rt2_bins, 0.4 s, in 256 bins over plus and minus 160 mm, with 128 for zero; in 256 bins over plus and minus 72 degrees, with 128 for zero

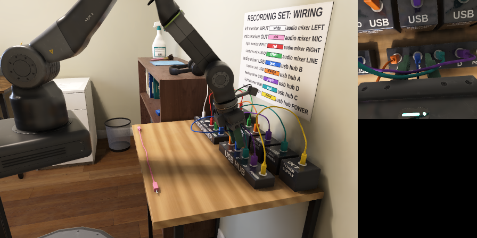R 568 -337 822, 32 -11 -94, -32 -95 0, 30. Base. Camera 19 -835 1153, 52 79 -34, 84 -55 0

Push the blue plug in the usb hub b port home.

0 129 127 124 128 128 128 255 128 128 128
